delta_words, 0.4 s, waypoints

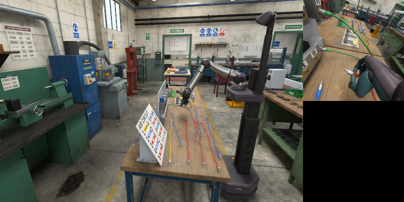R 322 623 1730, -31 94 16, 46 0 89, 1, tips 18 36 106, 18 58 107, 6 45 62, -10 43 55, -22 42 51. Base. Camera 709, -1 31 95, 100 2 0

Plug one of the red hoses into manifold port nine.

R left 32 down 21 away 60 ccw 16 close 1t502520488i504482488m500500500r500501500l500500500 B500500500
